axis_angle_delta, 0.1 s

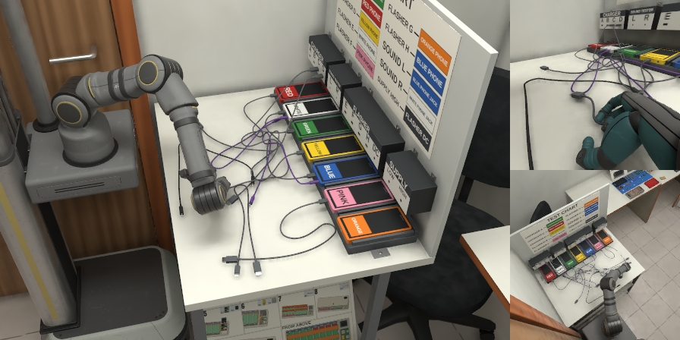R 350 -189 801, -39 58 -72, 86 50 -7, 15, tips 14 20 90, 14 59 91, 5 36 62. Base. Camera 253 -1234 1760, 16 74 -65, 97 -22 -1

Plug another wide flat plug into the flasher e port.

position: 0.6 0.4 -0.1; rotation: -0.74 0.66 0.16 0.2; gripper: 1.6; thumb: 0.0 0.0 0.0; index: 0.0 0.0 0.0; middle: 0.0 0.0 0.0
base: 0.0 0.0 0.0
